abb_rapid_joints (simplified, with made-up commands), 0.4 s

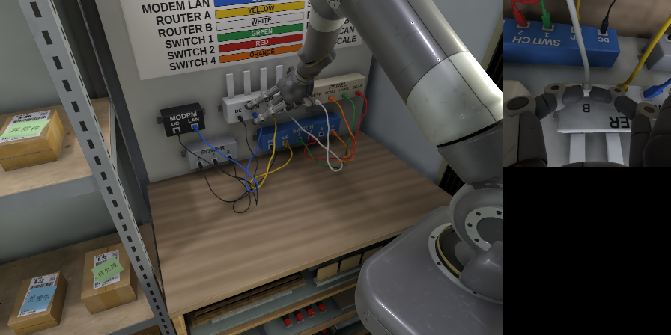R joints -5 45 -34 92 -101 -33 37, 778 -205 227, 56 -5 -83, 16 99 4, 7, tips 0 -17 157, 30 125 157, 0 13 160, -30 128 153. Torso joints 883. Base. Camera 2 438 711, 68 -44 -59, -56 -82 -4
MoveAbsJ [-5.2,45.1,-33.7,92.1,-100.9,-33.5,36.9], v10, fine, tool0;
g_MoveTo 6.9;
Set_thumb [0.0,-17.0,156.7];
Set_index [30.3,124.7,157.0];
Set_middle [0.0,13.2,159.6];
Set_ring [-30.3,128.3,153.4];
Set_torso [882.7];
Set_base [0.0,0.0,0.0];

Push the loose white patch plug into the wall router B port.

MoveAbsJ [-6.5,44.6,-34.5,93.4,-101.0,-32.1,38.4], v20, fine, tool0;
g_MoveTo 0.0;
Set_thumb [0.0,1.6,145.1];
Set_index [30.3,126.1,155.6];
Set_middle [0.0,-16.6,137.8];
Set_ring [-30.3,130.3,151.5];
Set_base [0.5,0.0,0.0];
